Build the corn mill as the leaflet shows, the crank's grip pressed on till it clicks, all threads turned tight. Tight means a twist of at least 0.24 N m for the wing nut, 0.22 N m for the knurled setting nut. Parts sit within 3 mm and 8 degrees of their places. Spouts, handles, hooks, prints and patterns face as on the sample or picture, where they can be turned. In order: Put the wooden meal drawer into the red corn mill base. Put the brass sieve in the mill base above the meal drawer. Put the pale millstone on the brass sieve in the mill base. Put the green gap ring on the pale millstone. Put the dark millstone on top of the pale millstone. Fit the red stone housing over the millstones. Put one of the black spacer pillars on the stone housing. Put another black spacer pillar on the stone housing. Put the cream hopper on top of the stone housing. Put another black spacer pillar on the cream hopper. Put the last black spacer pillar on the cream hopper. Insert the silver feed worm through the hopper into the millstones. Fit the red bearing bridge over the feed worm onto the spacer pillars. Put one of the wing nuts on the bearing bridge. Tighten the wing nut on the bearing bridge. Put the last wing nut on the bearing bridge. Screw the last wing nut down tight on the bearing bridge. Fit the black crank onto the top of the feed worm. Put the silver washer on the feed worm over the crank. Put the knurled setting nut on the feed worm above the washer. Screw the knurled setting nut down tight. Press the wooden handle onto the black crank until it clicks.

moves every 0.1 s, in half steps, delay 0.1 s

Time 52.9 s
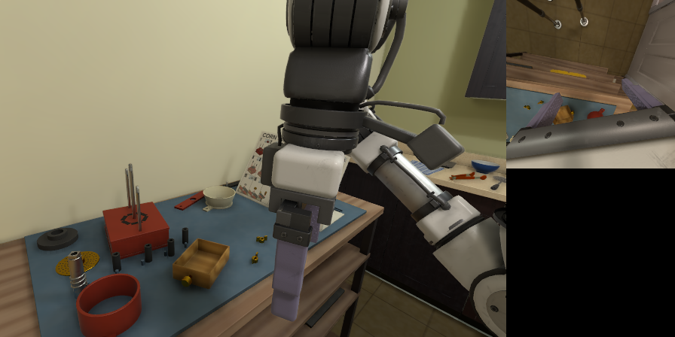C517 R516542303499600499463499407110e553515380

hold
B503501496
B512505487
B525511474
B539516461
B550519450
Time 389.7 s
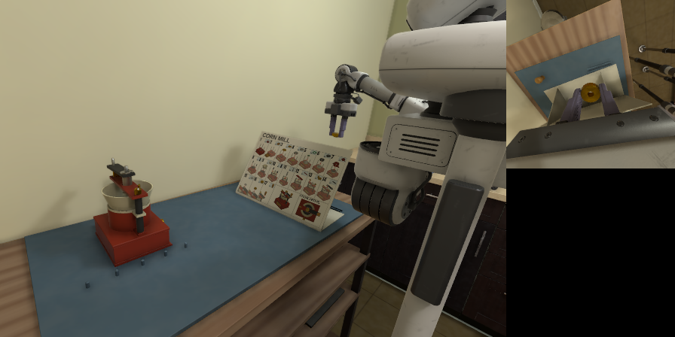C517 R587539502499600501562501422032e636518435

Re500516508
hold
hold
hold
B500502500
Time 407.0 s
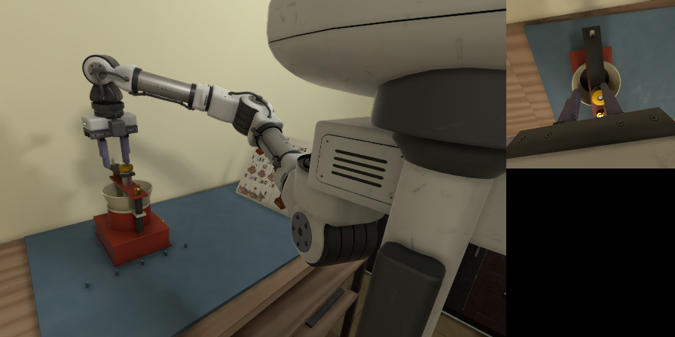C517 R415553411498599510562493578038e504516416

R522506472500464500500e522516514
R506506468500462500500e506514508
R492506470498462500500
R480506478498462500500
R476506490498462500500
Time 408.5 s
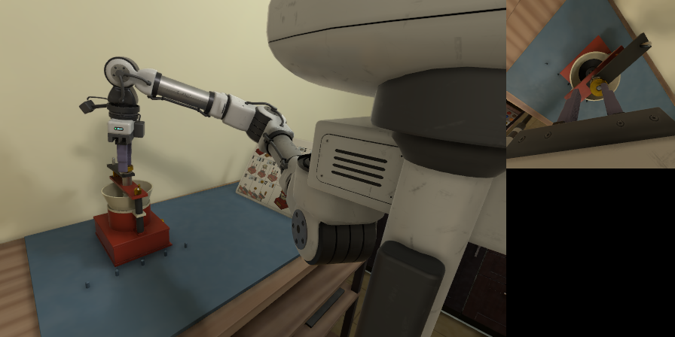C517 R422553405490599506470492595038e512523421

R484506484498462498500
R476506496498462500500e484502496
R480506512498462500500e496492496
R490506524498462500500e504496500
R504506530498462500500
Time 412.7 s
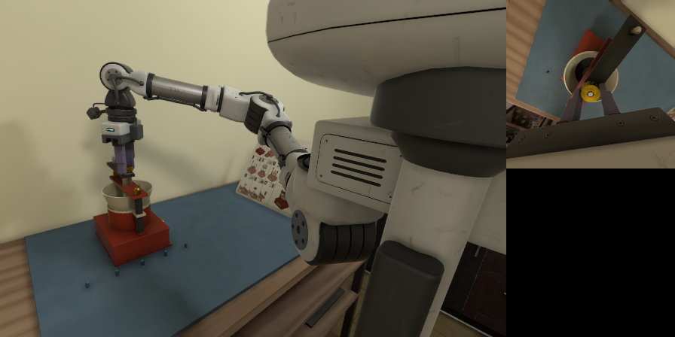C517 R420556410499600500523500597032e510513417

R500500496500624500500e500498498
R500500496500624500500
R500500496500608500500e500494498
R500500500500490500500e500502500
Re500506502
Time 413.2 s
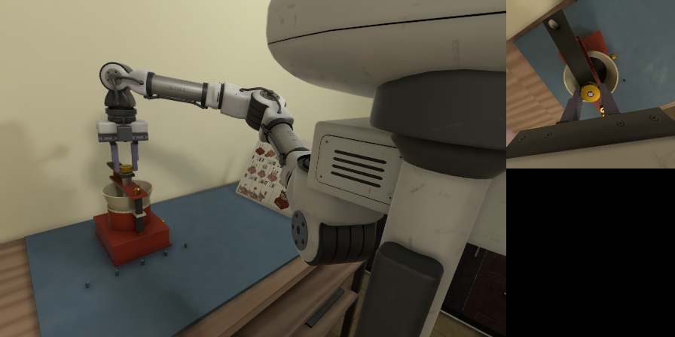C517 R420556410498600500583501556032e510512417

hold
hold
hold
R500500498500514500500
R500500496500528502500
R500500496500536502500
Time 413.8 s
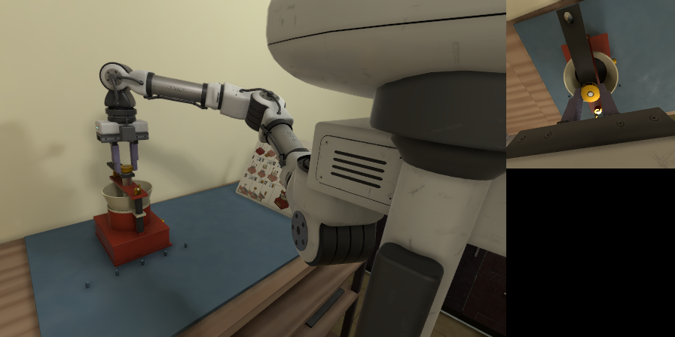C517 R420556410498600500577501563030e510512416

R500500496500534500500
R500500496500524500500
hold
hold
R500500500500500500500
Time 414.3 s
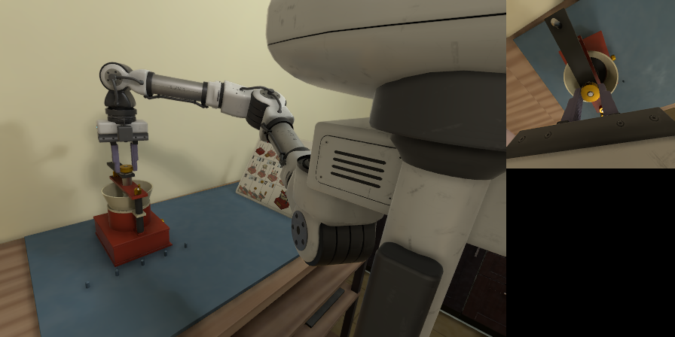C517 R420556410498600501584501554030e510511416

hold
hold
hold
R500500500
hold
hold
hold
R500500500500500500515
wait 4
R502486500500502500500e502504502
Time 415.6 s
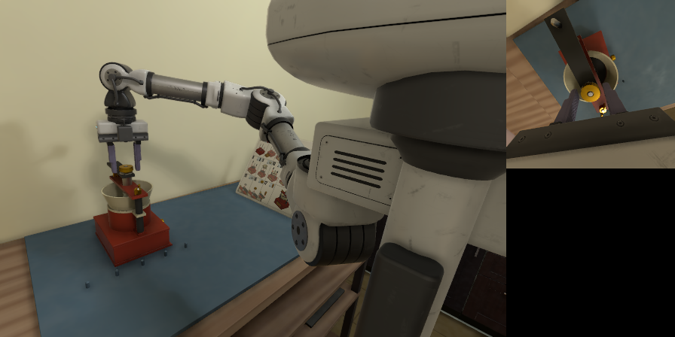C517 R420556410498600501584501554045e510511416

R506466500500500500500e502504502
R522444502500498500500e512498502
R542426506e530482500
R572422512
R600428516
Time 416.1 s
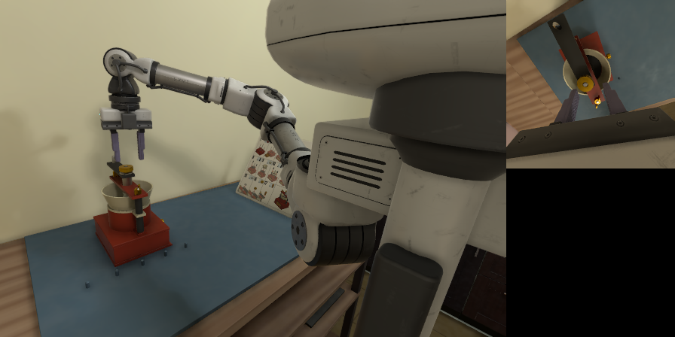C517 R426544411498600501584501554045e516509417

R612450516500500500500
R606472514
R586490512
R562498510
R538500506
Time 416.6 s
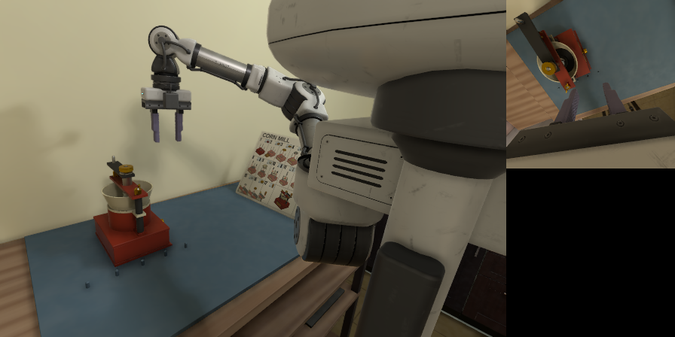C517 R450535415498600501584501554045e538506418

hold
R504502500
hold
hold
hold
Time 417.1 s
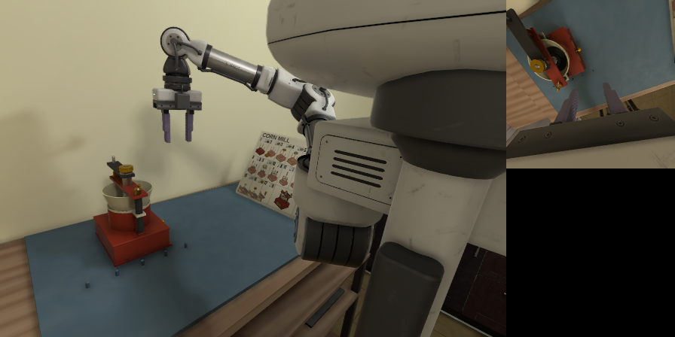C517 R454535415498600501584501554045e540506418

B500498500
B500495500
B500491500
B499487500
B499484500
B499481500
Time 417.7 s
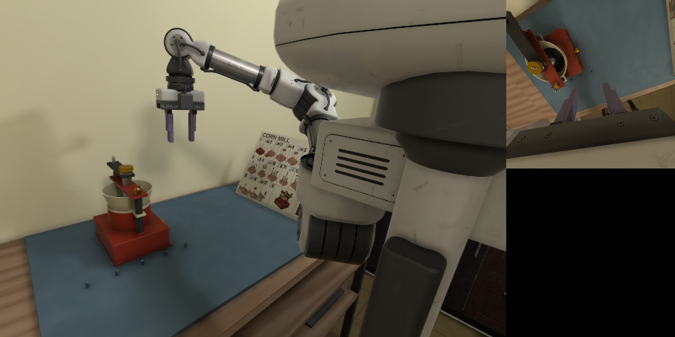C517 R456536418498600501584501554045e543506421

B499477499
B499474499
B499471499
B499468500
B499465500
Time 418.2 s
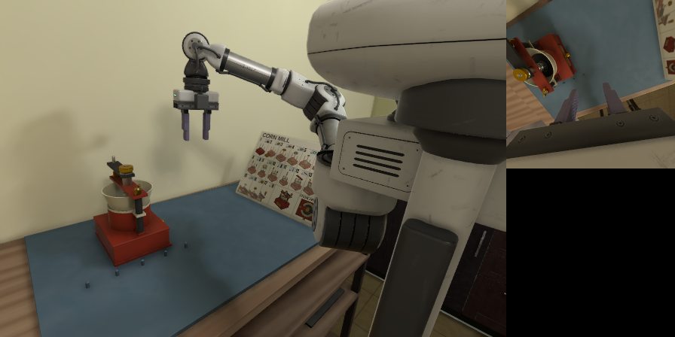C517 R466535427498600501584501554045e553506430

B499463499
B499461499
B499459499
B498457500
B498455499
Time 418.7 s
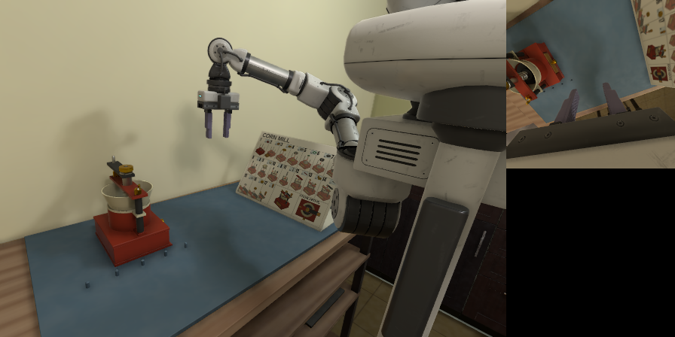C517 R480535441498600501584501554045e568506445

B498453499
B499452499
B498452499
B498452499
B498452499
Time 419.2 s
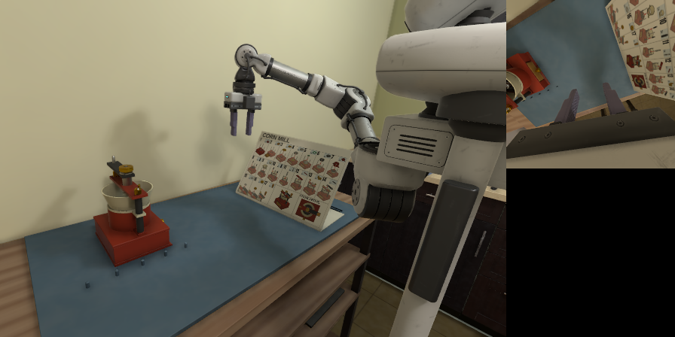C517 R497536458498600501584501554045e585506461

B499451499
B499451499
B498452499
B498453500
B498454500
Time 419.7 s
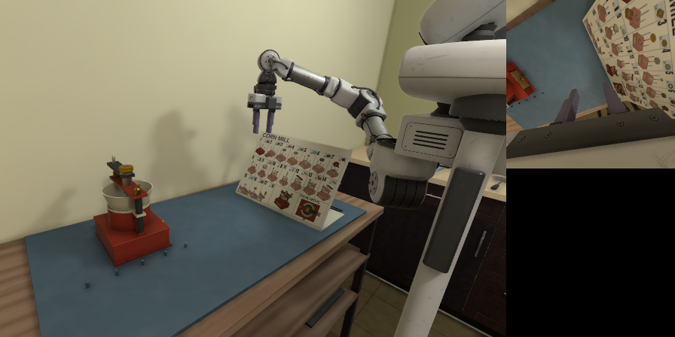C517 R515536476498600501585501553045e603506478

B499456499
B498458499
B499459499
B499461500
B499464499
